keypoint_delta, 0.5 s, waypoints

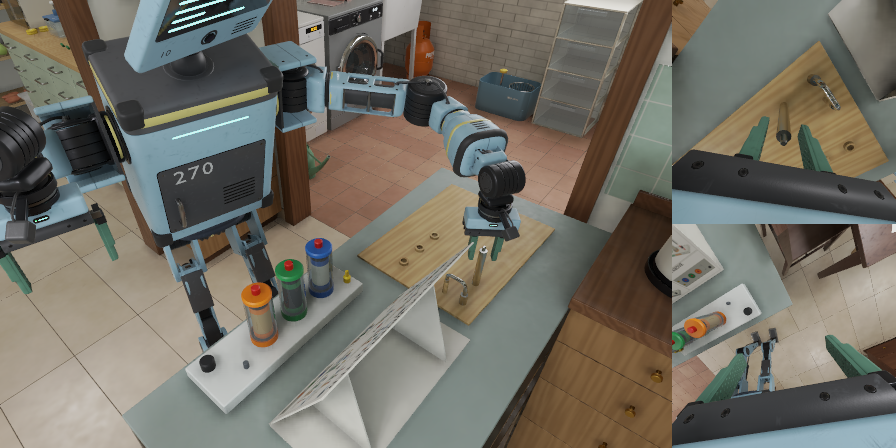R -409 466 486, 0 100 0, -83 0 -56, 110. L 327 722 775, 0 100 1, -100 0 9, 41. Base. Camera 1650, -1 63 78, 100 2 0

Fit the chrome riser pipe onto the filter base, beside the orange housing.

R500500500 L500507500534500497466500503 B500500500
